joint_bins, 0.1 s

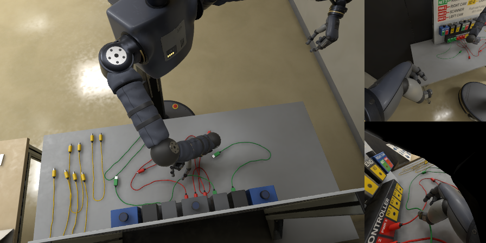R joints 72 20 -128 84 -103 108 75, 405 -307 62, 35 -76 -55, -92 -39 -5, 16, tips 15 25 124, 15 68 126, 6 43 74, -10 40 67, -22 39 59. L joints 55 66 -36 55 112 -96 -41, 502 490 296, -29 -37 -88, -79 62 0, 15, tips 15 -25 124, 15 -68 125, 7 -43 74, -10 -40 66, -22 -39 60. Torso joints 852. Base. Camera 547 -451 1108, -26 31 -91, 75 66 1

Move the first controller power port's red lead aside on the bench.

128 128 128 128 128 128 128 46 128 126 128 128 131 128 128 128 128 128 128 128 128 128 128 128 128 128 128 128 128 128 41 128 128 128 128 128 128 128 128 128 128 128 128 128 128 128 128 128 128 128
